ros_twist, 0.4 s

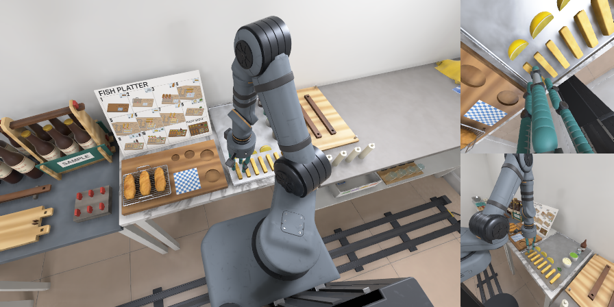R 410 -5 50, 0 0 -100, 1 -100 0, 35. Base. Camera 8 149 802, 53 -15 -84, -27 -96 0

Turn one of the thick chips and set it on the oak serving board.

twist: {linear: {x: -0.001, y: 0.000, z: -0.062}, angular: {x: 0.00, y: 0.00, z: 0.00}}
gripper: {position: 0.035}
cmd_vel: {linear: {x: 0.000, y: 0.000}, angular: {z: 0.000}}
